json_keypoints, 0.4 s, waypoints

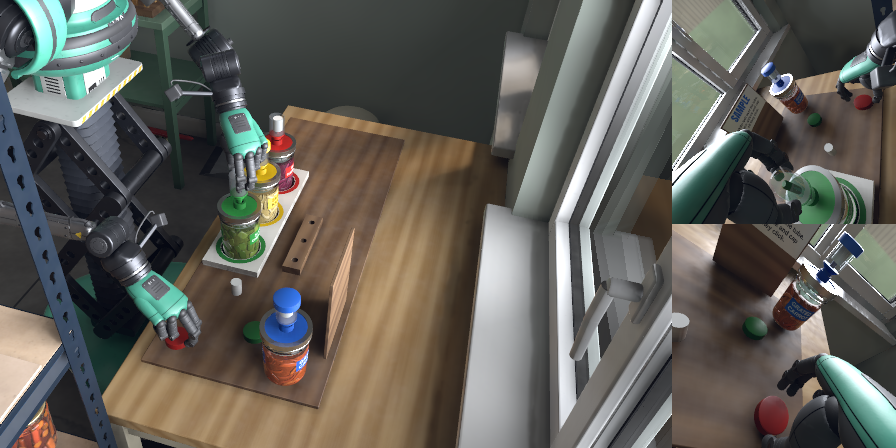R 394 -420 39, 3 -1 -100, 97 -26 3, 53, tips 15 13 124, 23 81 125, 6 81 125, -10 40 66, -21 40 60. L 421 -155 208, 0 0 -100, -70 71 0, 29, tips 15 -25 124, 23 -69 125, 6 -68 125, -10 -43 56, -22 -42 51. Base. Camera 806 -1079 963, -14 74 -65, 97 25 7
{"right": {"points": [390.4, -419.4, 158.7, 358.8, -411.0, 37.6, 429.4, -429.7, 39.9], "thumb": [15.1, 12.9, 124.3], "index": [23.4, 80.8, 125.5], "middle": [6.4, 81.2, 125.2], "ring": [-9.9, 40.2, 66.1], "little": [-21.4, 39.5, 59.6]}, "left": {"points": [420.3, -155.2, 328.0, 403.5, -137.8, 208.0, 437.6, -172.4, 208.0], "thumb": [15.1, -25.3, 124.1], "index": [23.4, -69.3, 125.5], "middle": [6.3, -68.4, 125.2], "ring": [-10.3, -43.2, 56.0], "little": [-22.0, -41.9, 51.0]}, "base": [0.0, 0.0, 0.000]}

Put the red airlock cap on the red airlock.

{"right": {"points": [390.5, -419.5, 144.9, 359.1, -411.1, 23.8, 429.8, -429.8, 26.2], "thumb": [15.2, 13.6, 124.4], "index": [23.4, 81.0, 125.5], "middle": [6.4, 81.4, 125.2], "ring": [-10.0, 40.3, 66.2], "little": [-21.1, 39.7, 59.7]}, "left": {"points": [420.4, -154.7, 314.8, 409.0, -142.7, 194.8, 432.3, -166.4, 194.8], "thumb": [17.3, -47.1, 117.6], "index": [21.7, -56.4, 122.3], "middle": [6.2, -58.5, 121.9], "ring": [-10.4, -43.5, 55.8], "little": [-21.6, -41.9, 51.0]}}
